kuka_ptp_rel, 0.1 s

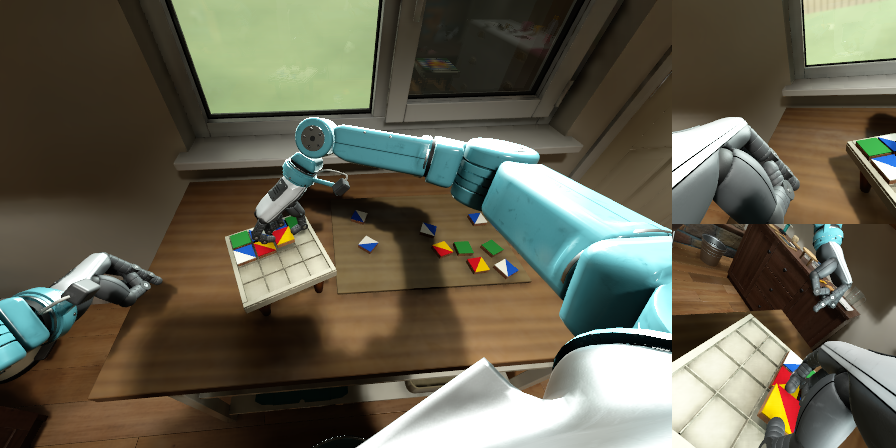R joints 79 35 -75 82 101 -67 -48, 521 -108 903, -4 -1 -100, 3 100 -1, 21, tips 17 22 107, 17 70 108, 6 45 63. L joints 81 57 -89 126 30 -53 108, 503 127 938, 13 -54 -83, -98 -18 -4, 0, tips 21 -44 80, 18 -47 124, 6 -43 74. Torso joints 283. Base. Head -28 47. Camera 148 -37 1337, 60 -32 -73, -47 -88 0

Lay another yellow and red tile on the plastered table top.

R: PTP_REL {A1 -0.19, A2 -0.27, A3 -0.08, A4 -0.43, A5 -0.16, A6 0.03, A7 -0.57}
R: GRIP(5.3)
